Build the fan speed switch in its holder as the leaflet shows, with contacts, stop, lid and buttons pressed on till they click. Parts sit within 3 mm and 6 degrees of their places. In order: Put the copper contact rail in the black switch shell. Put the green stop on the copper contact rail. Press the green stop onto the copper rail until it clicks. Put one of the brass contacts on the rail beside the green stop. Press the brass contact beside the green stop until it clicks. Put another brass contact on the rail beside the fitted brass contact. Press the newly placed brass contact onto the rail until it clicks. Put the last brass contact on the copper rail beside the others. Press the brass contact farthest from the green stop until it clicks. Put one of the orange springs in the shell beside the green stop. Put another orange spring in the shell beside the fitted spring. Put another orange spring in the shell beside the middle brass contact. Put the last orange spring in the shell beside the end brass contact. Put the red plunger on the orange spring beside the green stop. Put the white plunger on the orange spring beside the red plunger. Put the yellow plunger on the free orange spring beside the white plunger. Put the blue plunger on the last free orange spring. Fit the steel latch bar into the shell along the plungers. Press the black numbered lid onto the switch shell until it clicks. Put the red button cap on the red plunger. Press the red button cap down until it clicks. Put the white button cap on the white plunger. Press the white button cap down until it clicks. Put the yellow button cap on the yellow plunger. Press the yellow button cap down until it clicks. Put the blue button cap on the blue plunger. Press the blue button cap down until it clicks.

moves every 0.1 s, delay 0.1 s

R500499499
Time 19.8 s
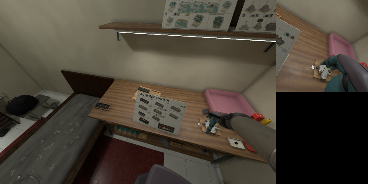C544 R610635322500600500552500585096t515488623i521606624m504606625r487607622l472604602e556533238

R500497499
R500490499e500491500
R500481499e500482500
R500472499e498474499
R500468499e497472499
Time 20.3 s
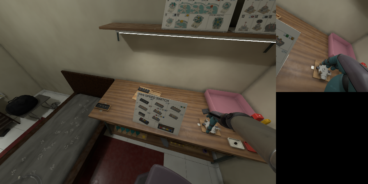C544 R610635322500600500552500585096t515488623i521606624m504606625r487607622l472604602e556532238

R500468499e497472499
R500470499e499472500
R500475498e502472501
R500482499e505476502
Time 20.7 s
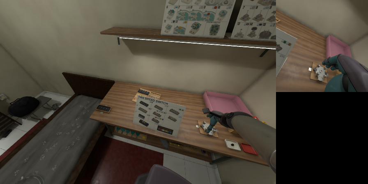C544 R610633322500600500552500585096t515488623i521606624m504606625r487607622l472604602e555533238

hold
hold
R500499499
hold
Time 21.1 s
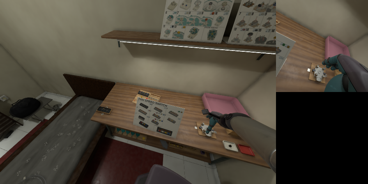C544 R610635322500600500552500585096t515488623i521606624m504606625r487607622l472604602e556533238

hold
hold
B504503502
B510510507
B519518512
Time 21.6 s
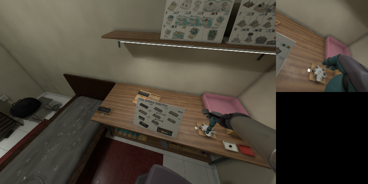C544 R610635322500600500552500585096t515488623i521606624m504606625r487607622l472604602e556533239

B527526517
B534533522
B539539526
B543544529
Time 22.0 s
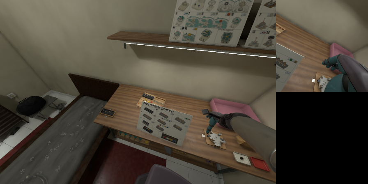C544 R610635322500600500552500585096t515488623i521606624m504606625r487607622l472604602e556533236

B546547531
B548548532
B549548532
B548548532
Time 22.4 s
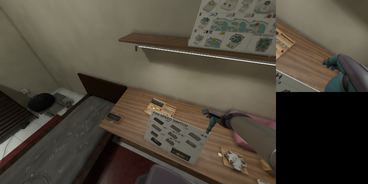C544 R610635322500600500552500585096t515488623i521606624m504606625r487607622l472604602e556533238

B545546530
B541542528
B537536524
B531530520
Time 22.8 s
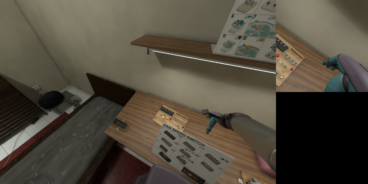C544 R610635322500600500552500585096t515488623i521606624m504606625r487607622l472604602e557533235

B524523516
B516516511
B508508505
hold
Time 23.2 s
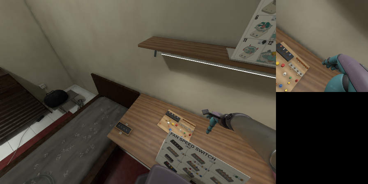C544 R610635321500600500552500585096t515488623i521606624m504606625r487607622l472604602e556533236

hold
hold
hold
R500500500
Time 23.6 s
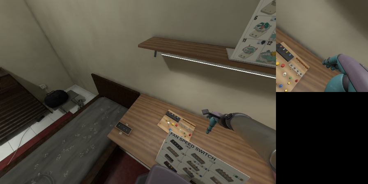C544 R610635322500600500552500585096t515488623i521606624m504606625r487607622l472604602e556533238

Rm500497500
Ri498500500m500480498r500487501l500497502
Ri496500500m500453483r500460494l502476507
Ri495500500m502445459r502439468l506444494
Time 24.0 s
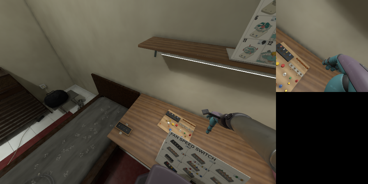C544 R610635322500600500552500585096t515488623i520606624m504592624r487598622l472602604e556533238

Rm503462455r503450451l507440465
Ri498500500m502485468r502476457l504463454
Rl501492468
Rr500500494l500501486
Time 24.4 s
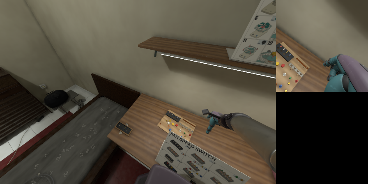C544 R610635322500600500552500585072t515488623i516605624m506543575r490539571l478538565e556533238

Rt500502501i500498501m500500499r500501495l501501494
R503506503500496500500t500512501i500489501
R506515508500490500500i500488501
R512527515500482500500t500513501i500487500
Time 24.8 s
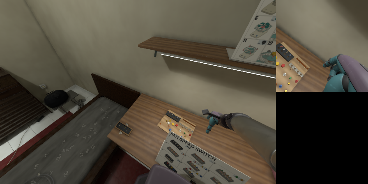C544 R611637323500600500549500587058t515496625i515595625m506543574r490540567l479539559e559533239

R516538521500475500500i500488500
R520546525501469500500t500506499i500487500
R521550528501466500500t500509499i500487500
R522552529501464500500t500510500i500488500
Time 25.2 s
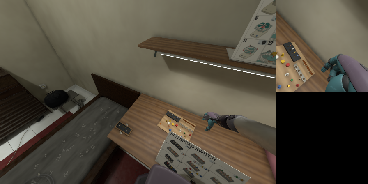C544 R616649329500600499523501597042t515505625i516581625m506543574r490540567l479539559e578538242

R522553530501464500500t500510500i500489500
R522554530501464500500t500510500i500495500
R521553530501464500500t500509500i500496500
R520550528501466500500t500502500i500499500
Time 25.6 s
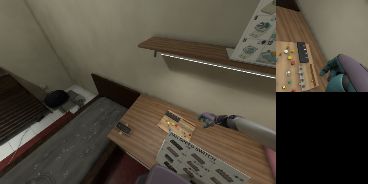C544 R623666340500600499482501598024t515518625i516570625m506543574r490540567l479539559e609557246

R519547526501469500500t501508498i501487497m500500498r500500498l500500499
R516540522500473500500t500505500i499499500m500501500r500500499l500500501
R513533518500478500500t501511498i501491498m500500499r500500499l500500499
R509525513500483500500t499498500i499506501l501500500
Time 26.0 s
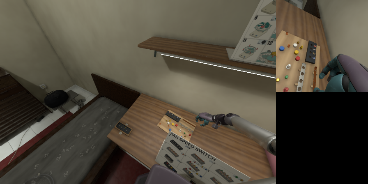C544 R629683349500600500446500584012t516527624i516564625m506544574r490540566l479539559e626584257

R506518509500488500500t499499501m500500501r500500501
R503510505t499497501l500500501
R501505502500497499500
hold
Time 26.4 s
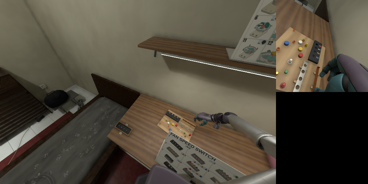C544 R631688352499600500438500578016t515525624i515568625m506544574r490540566l479539559e628590260

hold
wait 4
R499498499
hold
R499498499
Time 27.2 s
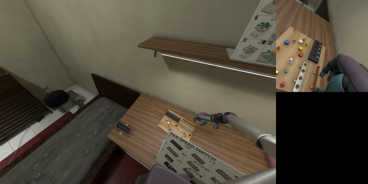C544 R631688352500600500437501578016t515526624i515568625m506544575r490540566l478539560e628591261

hold
hold
R507499506501499500500
R515501514
R523511521
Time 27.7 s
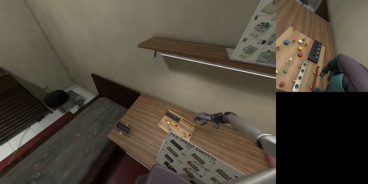C544 R633688354500600500437500578016t515526624i515568625m506544575r490540566l478539560e628592262

R525523523500498500500
R520535518
R512541511500498500500
R505540505
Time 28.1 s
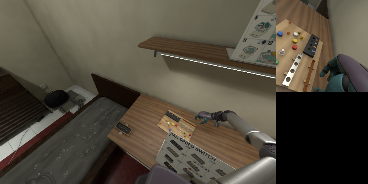C544 R640696360500600500436500577016t515526624i515568625m506544575r490540566l478539560e628601268

R502535501
R501526501
R500519500500499500500
hold
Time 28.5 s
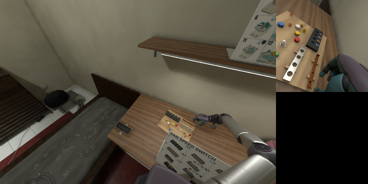C544 R641707361500600500435500576016t515526624i515568625m506544575r490540566l478539560e628612272

hold
hold
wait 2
Re498498503
Re495493510
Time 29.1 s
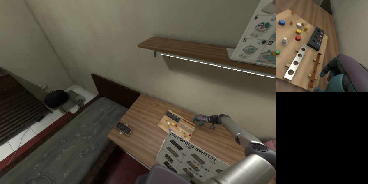C544 R641709361499600500434500575016t515526624i515568625m506544575r490540566l478539560e628614273

R499500499e490486516
Re488485520
Re486484520
Re485486521
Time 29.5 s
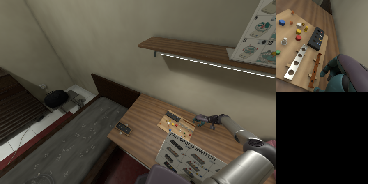C544 R641709361499600500434500575016t515526624i515568625m506544575r490540566l478539560e626610277

Re483487523
Re482489523
Re482491522
R500498500
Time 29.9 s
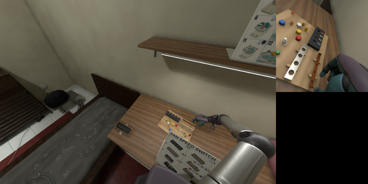C544 R641709361499600500434500575016t515526624i515568625m506544575r490540566l478539560e621606284

hold
hold
hold
hold
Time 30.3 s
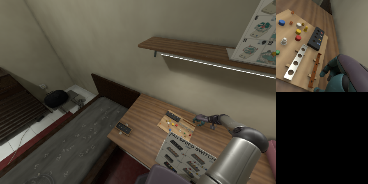C544 R641709361499600500434500575016t515526624i515568625m506544575r490540566l478539560e618604288

R499501499
R499503498
R498505497501501499500
R498506497
R498506497
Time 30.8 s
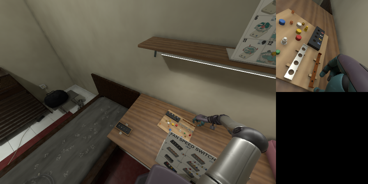C544 R641710360500600500435500576016t515526624i515568625m506544575r490540566l478539560e618605288

R498506498
R498507498
R498507499
R499507499
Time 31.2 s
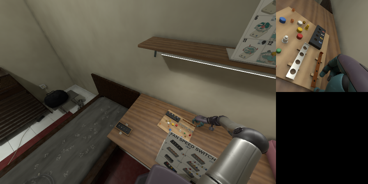C544 R640713360500600501435500576016t515526624i515568625m506544575r490540566l478539560e618606287

R500507499
R500506499
R500505499
R499504499
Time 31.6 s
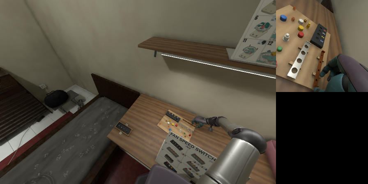C544 R640715360500600501435500576016t515526624i515568625m506544575r490540566l478539560e619607287

R499504499
R499504500
R499503500
R499503499
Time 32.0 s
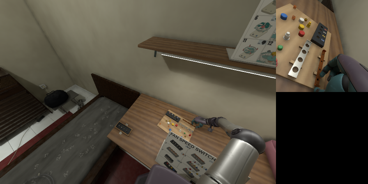C544 R640716360500600501435500576016t515526624i515568625m506544575r490540566l478539560e619609288

R500503499
R500504499
R500499499
Ri500501501
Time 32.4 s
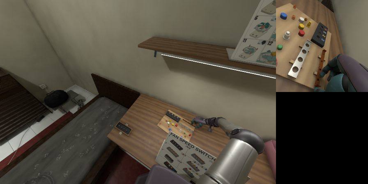C544 R641717360500600501435499576015t515526624i515568625m506544575r490540566l478539560e619610288

hold
hold
Ri499501500
hold
R501500497503500503500t500505500i500495500
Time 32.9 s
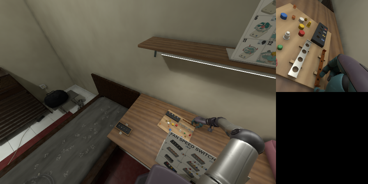C544 R640717360500600501435500576016t515526624i515568625m506544575r490540566l478539560e619609288

R505500493510500509500
R507501491517499515500i500494500
R508502491522500518500t500504500i500494500
R505502494520500516500i501494500
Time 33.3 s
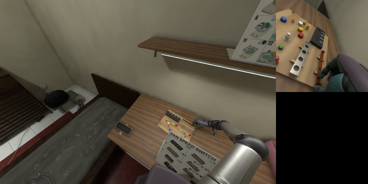C544 R642717359487598515436480574007t515531624i515562626m506544575r490540566l478539560e624617280

R503501496t500504500i501494500
R500500498506500505500t500504500i501494500
Rt500504500i501494500
Rt500504500i501494499
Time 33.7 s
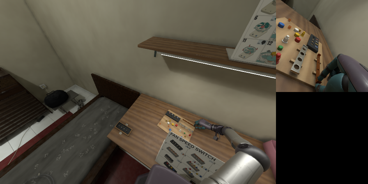C544 R642717358478594526438466571000t515535624i516555626m506544575r490540566l478539560e627624276

Rt500504500i500496499
Rt500504500
Rt500503499i500496499m500500499r500500499
Rt501506497i502492497m500500497r500500497l501500498
Rt501507497i502490496
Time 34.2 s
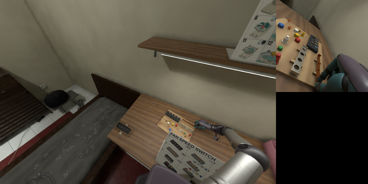C544 R642717358478594526439466571000t515538625i516552626m506544574r490540566l478539560e627624276

Rt501509497m500500497r500500497l501501497
Ri501492497m500500497r500500497
R500498500m500500497r500500497l501500498
R500496500m500500497r500500497l500500498
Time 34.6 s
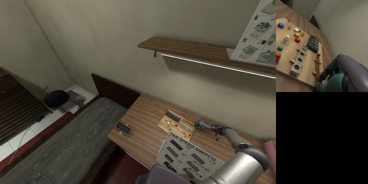C544 R642717358478594526439466571000t515539624i517551625m506544570r490540562l479540556e627624276

R499492499
R499487499t501508498m500500497r500501497l500500498
R499487499
R500490499m500500497r500501497l500501498
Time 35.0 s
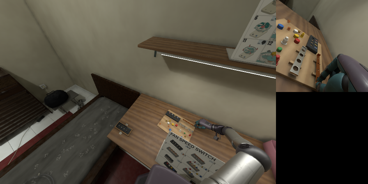C544 R642716358478594526439466571000t515539624i517551625m506544567r490540560l479540554e627622276

hold
R499498499m500501498r500501498l500501498
hold
hold
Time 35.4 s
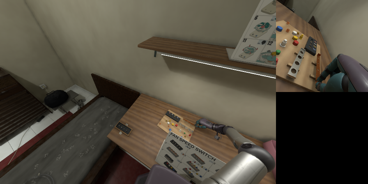C544 R642713358478594526439466571000t515539624i517551625m506545564r490541556l478541551e627620275

R500489499m500500499r499502499l500501499
R498478501
R490467507
R478464515500499499500
R465467525499499499500
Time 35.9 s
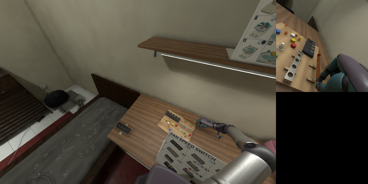C544 R641708359478594526439466571000t515539624i517551625m506545563r490543555l478542550e627616275

R454473534
R447479539498501498500
R443482540497503497500e478471526
R441484539496506496500e474468527
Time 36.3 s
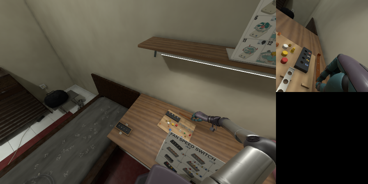C544 R629699369479595525438467571000t515539624i517551625m506545563r490543555l478542550e624605279

R440485538495508495500
R439486536494511495500
R438487535492513494500
R436488532491515494500
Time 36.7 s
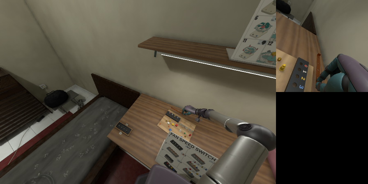C544 R609694382486597521442475578000t515539624i517551625m506545563r490543555l478542550e614594288

R434489529490516494500
R432490525490517494500
R431492519490517494500
R430494511490517495500
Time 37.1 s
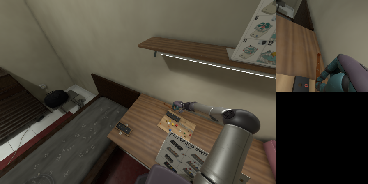C544 R588691391495599511456488589000t515539624i517551625m506545563r490543555l478542550e598583298

R430497503490515495500
R432500492491513496500
R434504482493510497500
R436506474
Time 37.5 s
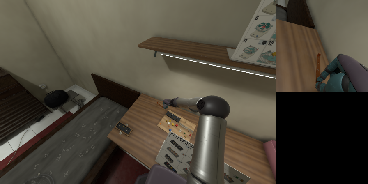C544 R565690393501600500472501596000t515539624i517551625m506545563r490543555l478542550e571574307

R437507470498501499500
R438508468500496499500
R437508467501491500500
R438509465504486501500
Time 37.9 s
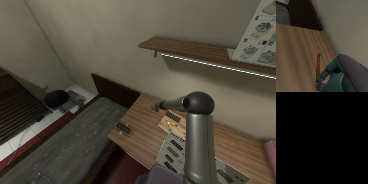C544 R542693383503600496475504597000t515539624i517551625m506545563r490543555l478542550e558569306

R438508464506482502500
R439507464508479504500e553525504
R438505466510477505500e552534507
R438505466510476506500e547541509
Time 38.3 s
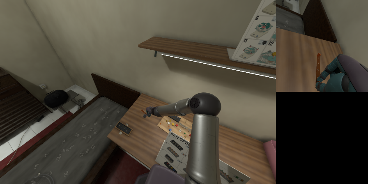C544 R524696373502600502459499591000t515539624i517551625m506545563r490543555l478542550e567573307

R439504466510476507500
R440504466509477507500
R441505467507480506500
R445506469505484505500
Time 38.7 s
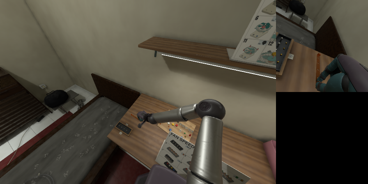C544 R500698361492599513434485574000t515539624i517551625m506545563r490543555l478542550e580589311

R450508472503489504500t502508497
R460510476502493502500
R468511481e484518511
R480512487500499500500e487516509
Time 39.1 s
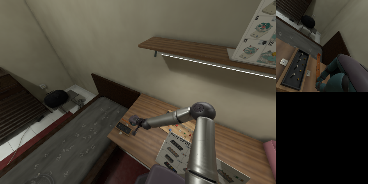C544 R486701354487598515426480565000t515539624i517551625m506545563r490543555l478542550e577595315

R489511492
R496508496
hold
hold
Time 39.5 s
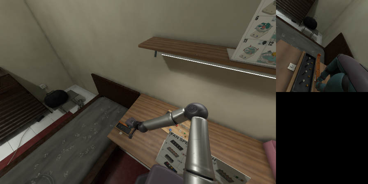C544 R480705350487598515426481564000t515539624i517551625m506545563r490543555l478542550e574600317

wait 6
R501499498
hold
hold
hold
R501505497500499501500
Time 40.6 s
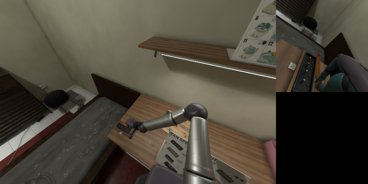C544 R481705350487598515426481564000t515539624i517551625m506545563r490543555l478542550e574600317

R501511496500498501500
R501516496500497501500
R501516497
R500513498
